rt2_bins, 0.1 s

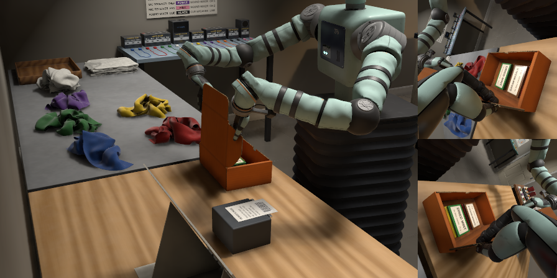R 514 -51 191, 19 15 -97, -55 83 2, 2, tips 10 28 103, 17 35 103, 5 49 104. L 466 229 190, 23 -7 -97, 23 97 -2, 2, tips 10 -31 103, 18 -37 103, 4 -55 104. Base. Camera 768 1468 686, -16 -92 -37, -98 18 -2

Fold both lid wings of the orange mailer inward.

0 125 130 128 128 128 116 255 128 128 128 128 128 128 128 128 128 126 125 128 128 128 140 255 129 128 128 128 128 128 128 128 128 128 128 128
